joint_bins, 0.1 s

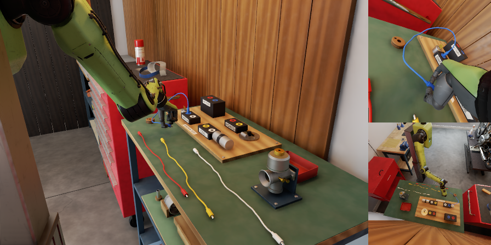R joints 18 25 69 -63 33, 537 -433 31, -12 -6 -99, 78 -62 -6, 1, tips 19 36 106, 19 58 107, 6 46 62, -10 43 56. Torso joints 858. Base. Camera -594 -339 518, 92 -13 -38, -16 -99 -3

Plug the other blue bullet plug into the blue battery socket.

127 127 123 138 124 1 128 128 128 128 128 128 128 128 128 128 128 128 128 128 128 128
